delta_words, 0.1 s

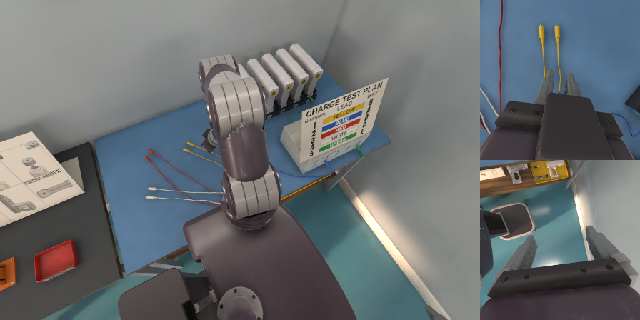R 399 480 -48, 15 90 41, 89 -30 33, 94. L -137 854 508, -36 89 28, 60 -1 80, 25. Base. Head 63 63. Camera 932, 0 89 45, 100 0 0

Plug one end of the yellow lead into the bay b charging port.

R right 0 L left 43 down 4 away 22 tipnear 1 ccw 5 tipright 1 B500500500
